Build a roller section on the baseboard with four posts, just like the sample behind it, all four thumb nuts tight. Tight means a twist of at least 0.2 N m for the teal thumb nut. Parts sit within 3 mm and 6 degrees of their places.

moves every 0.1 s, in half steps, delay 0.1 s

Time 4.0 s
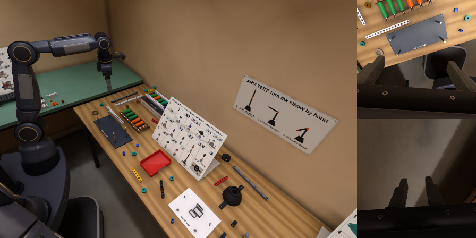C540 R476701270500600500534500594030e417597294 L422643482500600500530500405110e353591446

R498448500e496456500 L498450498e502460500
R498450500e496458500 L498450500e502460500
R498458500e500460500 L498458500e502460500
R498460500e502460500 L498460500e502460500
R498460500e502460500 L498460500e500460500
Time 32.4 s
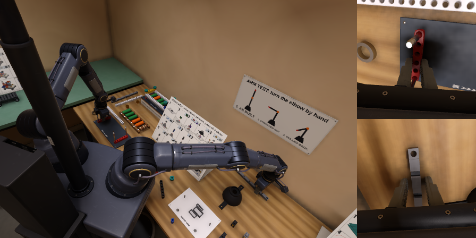C540 R633729385500600500419500442030e568633363 L396725499486598515565521427014e396595460

hold
R498498500500500500470 L498500498500500500510
hold
hold
R498496498
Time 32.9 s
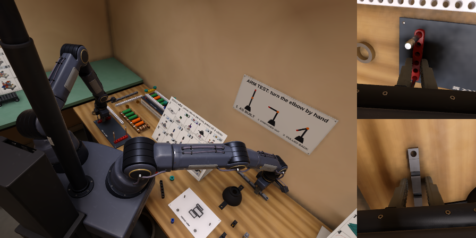C540 R633729385500600500419500442030e567633363 L396725499486598516565521427020e396596460

hold
hold
R498494498 L498496500
R496474498 L498480500
R494448497 L496458500500498500506
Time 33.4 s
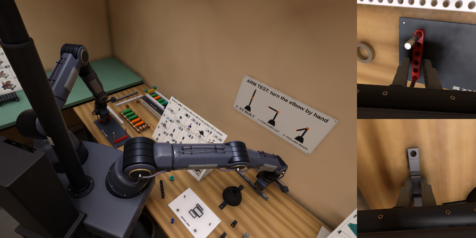C540 R633729385500600500419500442014e568633363 L396725499486598515565521427024e396595460

R484422488 L487440512498492498500
R471414475500498500500 L477434525496486496500
R453420459500494500500 L464450538495478493500
R435436445500492502500 L455472550493472491500
R424456436500492502500 L452490554493470491500
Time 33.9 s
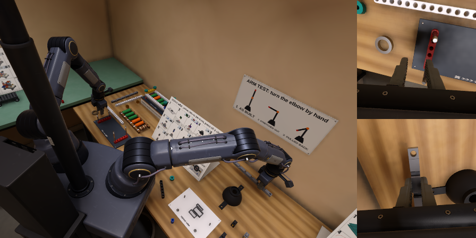C540 R627711379501600500420500440014e566608357 L391711504487598512573517434030e386588457

R422466433500492502500 L454494554493470491500
R421472431500492502500 L454496554493470489500
R419472429500492500500 L454496556495468489500
R419470431500490500500 L457498549497472490500
R421472431500490502500 L463496543497476492500
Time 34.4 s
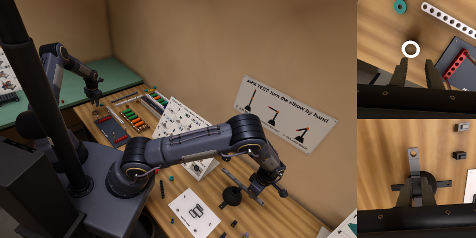C540 R606701361501600500425500434014e556585344 L379709519495600502590505457030e373598460

R419472431500492502500 L470496534499480494500
R418472433500492502500 L480498522500486496500
R413472444500490500500 L491500509
R407476459500490500500 L496498502
R400480486500490502500
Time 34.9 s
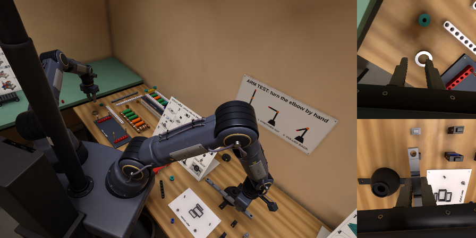C540 R584694344500600500431500428014e542569335 L372709527500600500596500472030e370607462

R399484514500488502500
R406490539500488502500
R412494557500490502500
R417498568500492500500
R422500572502492500500
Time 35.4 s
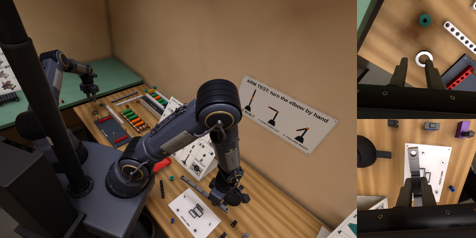C540 R558690349500600499439500421014e531559339 L372709527500600500596500472030e370607462

R422500574502492502500
R424498571500492502500
R420498574500492500500
R422500572500492500500e503502544
R422502572502492500500
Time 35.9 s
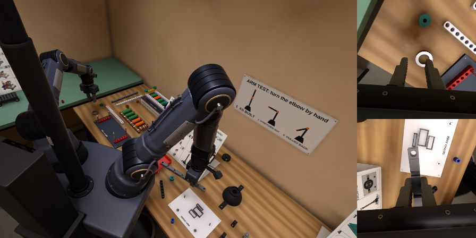C540 R536690369500600499445500416014e528556349 L372709527500600500596500472030e370606462

R424502571502492502500
R422500574500492502500
R422500574500492500500
R420500574502492500500
R422500572502492502500
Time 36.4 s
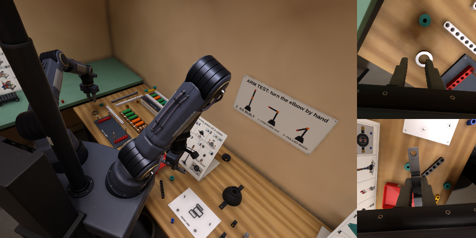C540 R515690390501600499453500412014e529558366 L372709527500600500596500472030e370606462

R422500572500492502500
R422498572500492502500
R424498571502492502500
R424500571502492500500
R422500572500492500500e474528569
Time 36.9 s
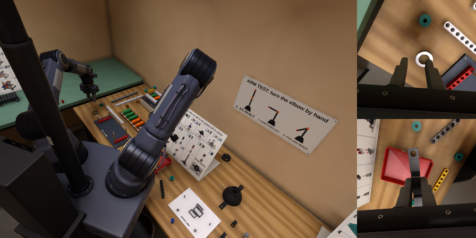C540 R493690410500600500460500408014e523563387 L372709527500600500596500472030e370606462

R422500572500492502500e475532565
R427498567500492502500
R435498562502492500500
R451498546502494500500
R467498530
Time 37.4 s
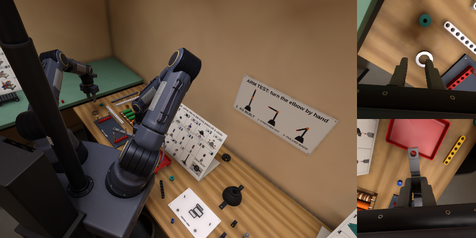C540 R473690429501600499467500406014e514570404 L372709527500600500596500472030e370606462

R486500514500498502500
R496500502
hold
hold
hold
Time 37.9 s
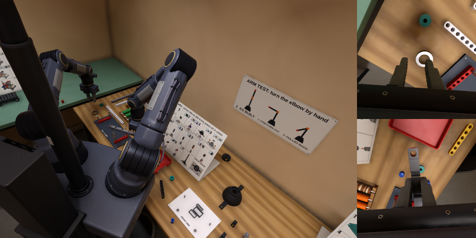C540 R468690433500600499469499405014e512572407 L372709527500600500596500472030e370606462

hold
R504500496 L504498498
hold
R504500496
hold
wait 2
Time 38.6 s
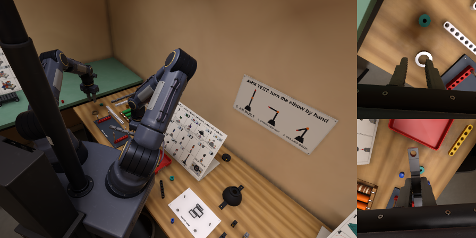C540 R469691433500600499469499405014e512572407 L372709527500600500596500472030e370606462

B499505495
B498514484
B496526470
B495537459
B494547448
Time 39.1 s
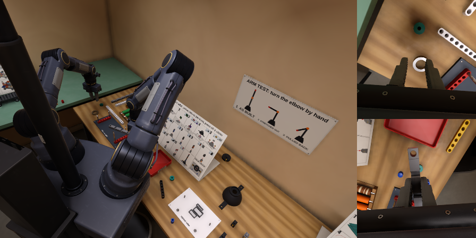C540 R466691432500600500463499407014e509572404 L376709532499600500594501465030e370606466

B494555439
B494560433
B494562431
B493564429
B493561432
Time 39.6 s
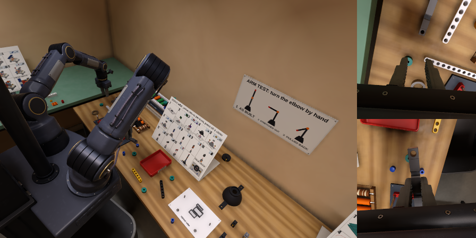C540 R454691430500600500441499419014e489572393 L390709549500600500583500444030e368606485

B494557435
B495550443
B495541454
B496531465
B497519479
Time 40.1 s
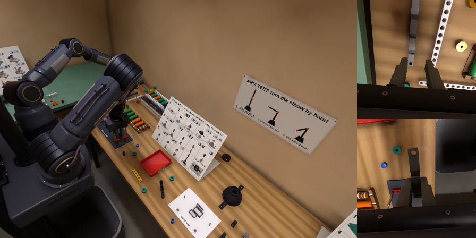C540 R443691430500600499425499433014e469572386 L407709561500600500569500427030e372606504

B498508491
hold
hold
hold
hold
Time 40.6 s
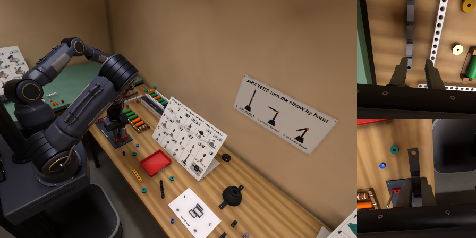C540 R442691430500600500424499435014e465572385 L409709561500600500567500425030e373606507

hold
hold
hold
R487502514 L494512499
R474504533 L486530500500498500500
R460506553500498500500 L480544500500496500500
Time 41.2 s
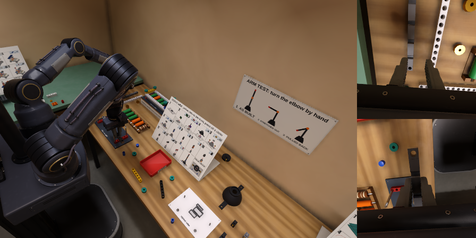C540 R440691433500600500424499435014e464572387 L408711561500600500567500426030e373607507

R451506566 L478546499500496500500
R448508573502498500500 L482538498
R444510575502498500500 L488526499502498498500
R448508571502498500500 L494510499
R453506562502498500500
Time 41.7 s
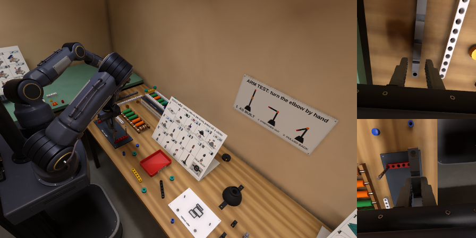C540 R426694452500600499425499434014e457579404 L403722562500600500569500428030e371613509

R467504544
R479502529
R489500513
hold
hold
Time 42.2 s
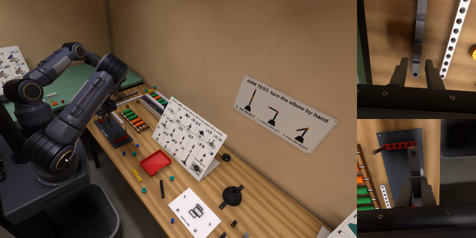C540 R419695461500600500425500433014e451584412 L403722562501600500569500428030e371613509

hold
R500518498
R498534498
R498532498e504526516
R500524496500498500500
R502522496
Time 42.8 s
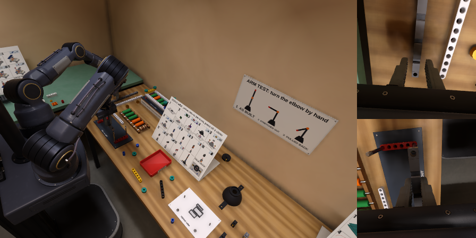C540 R419700462500600500425500433014e451587415 L403722562501600500569500428030e371613509

R500518498
R500510498
hold
hold
R500508496
